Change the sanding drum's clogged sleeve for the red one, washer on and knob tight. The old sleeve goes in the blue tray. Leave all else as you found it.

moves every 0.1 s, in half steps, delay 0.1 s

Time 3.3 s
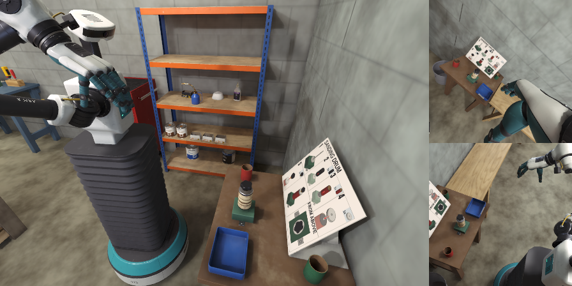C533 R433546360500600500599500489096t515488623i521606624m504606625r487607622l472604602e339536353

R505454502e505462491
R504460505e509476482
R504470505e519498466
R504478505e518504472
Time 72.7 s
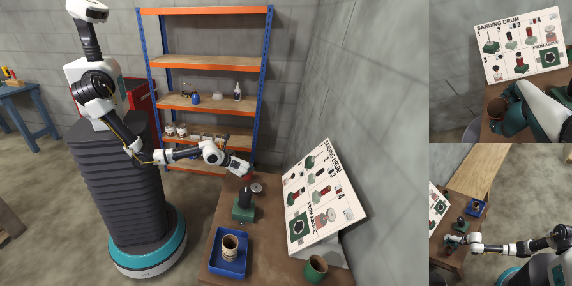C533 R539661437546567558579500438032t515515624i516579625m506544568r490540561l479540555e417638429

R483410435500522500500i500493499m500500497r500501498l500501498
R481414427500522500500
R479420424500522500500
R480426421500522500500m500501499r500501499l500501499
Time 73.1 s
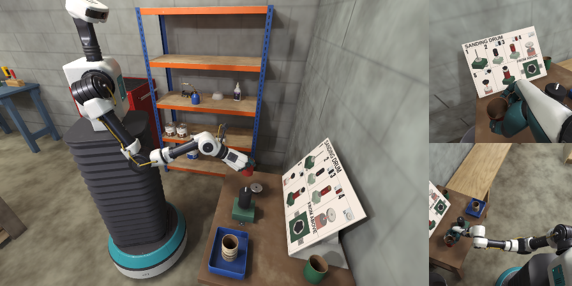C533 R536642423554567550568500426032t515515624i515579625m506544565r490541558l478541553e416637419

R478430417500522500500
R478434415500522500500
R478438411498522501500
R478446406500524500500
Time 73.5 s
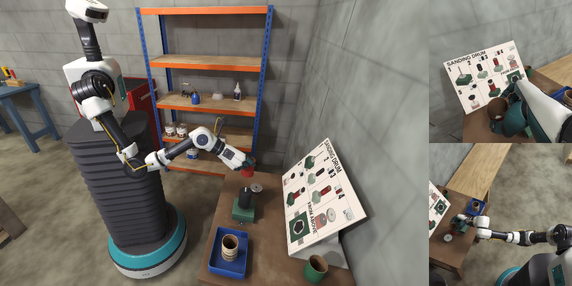C533 R532629406561567541556500417032t515515624i515579625m506545564r490542558l478541552e416634405

R476460403500522500500
R478486415500520500500
R484518443497516499500
R492540473497512499500
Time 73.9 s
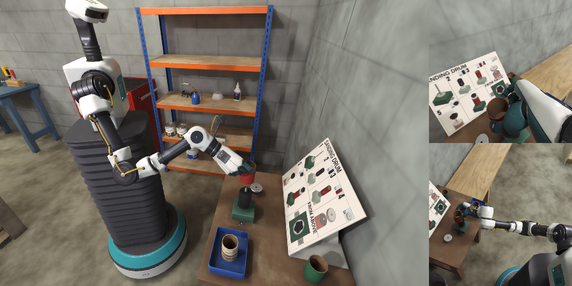C533 R528624387567567532543500410032t515515624i515579625m506545564r490542558l478541552e413629391

R497542493
R498528501
R499514503500500500500
hold
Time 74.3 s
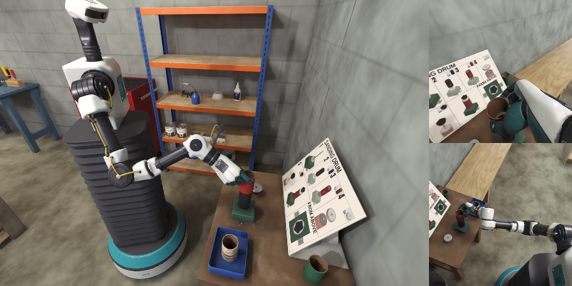C533 R528631385568567529540499408032t515515624i515579625m506545564r490542558l478541552e410631393

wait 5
R499496503
hold
hold
R497498504
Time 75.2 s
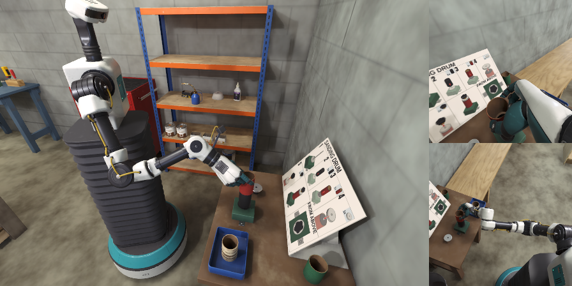C533 R528632385568567529540499408032t515515624i515579625m506545564r490542558l478541552e410631393

R497502504
R497510504t501508500r500501500
R497518504
R499538503
R498556501
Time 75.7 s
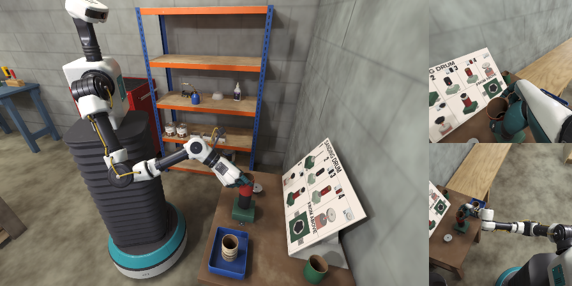C533 R528635385568567529540499408032t515515625i515579625m506545564r490542557l478541552e409632394

R498568501
R498566501t501506499i500494500
R499554503t500502500i500498500
R497536504t500499500i500501500
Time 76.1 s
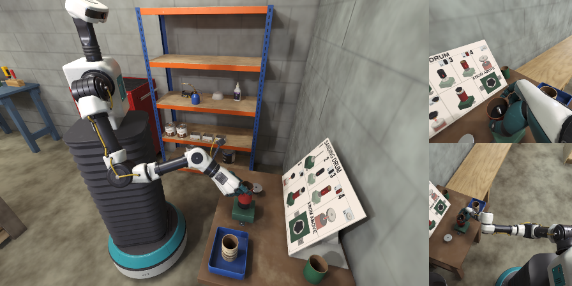C533 R528648385568567529540500408032t516515625i515580625m506545564r490542558l478541552e406635398

R497518504t500497500i501503500
Rt500495500i500505500
Rt500486500i500514500m500499504r500498503l500500502
Rt500488500i500510500m500500506r500498504l501498505
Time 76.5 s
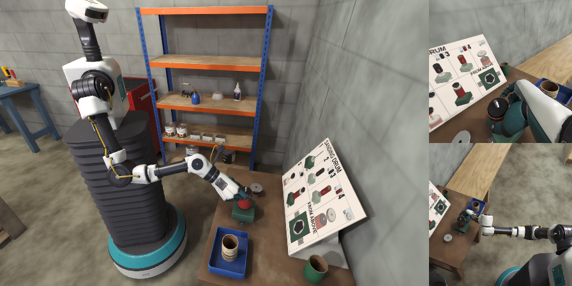C533 R528652385568567529540499408038t515511625i515584625m506545564r490542558l478541552e406635398

Rt500492500m500500506r500498504l500499504
Rt500498499m500500506r500498503
R495482498r500499503l501499503
R488462497m500499503
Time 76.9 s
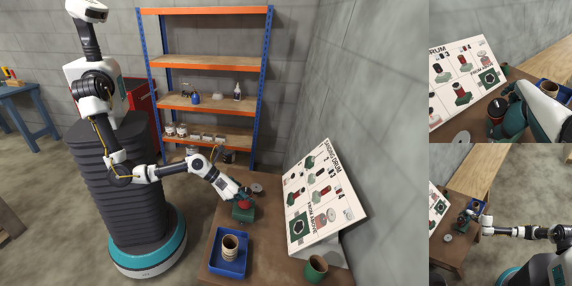C533 R528652385568567529540499408052t515501625i515593625m506544572r490539562l478540556e406635398

R480440509500504500500r500500502l501499503
R477424531500510500500r500501501
R488432563500516500500r500501501
R503456591502518499500r500501501
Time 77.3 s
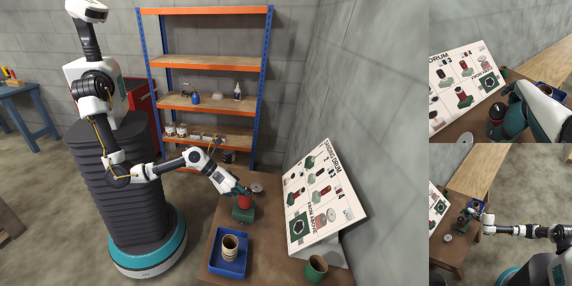C533 R524640388569567526536499407052t515501624i515593625m506543574r490540565l479539559e406636400

R523498604502520499500
R537534597500522500500
R546564578500520500500
R549580556499520498500
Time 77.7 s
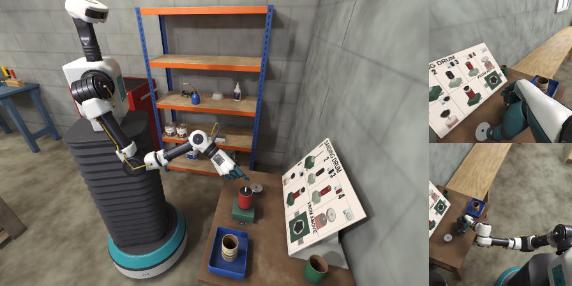C533 R529642406572567517523500403052t515501624i515593625m506543574r490540566l479539560e414639427

R547586538501518497500
R543586526501518497500
R535570517500514500500
R523550511500510500500
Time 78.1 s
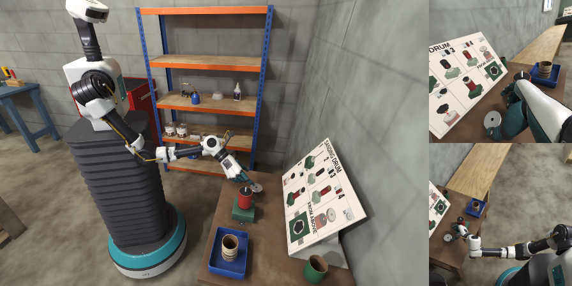C533 R538657412574566509512500401052t515501624i515593625m506543574r490540566l479539560e420636434

R512524506500506500500
R503508501
hold
hold
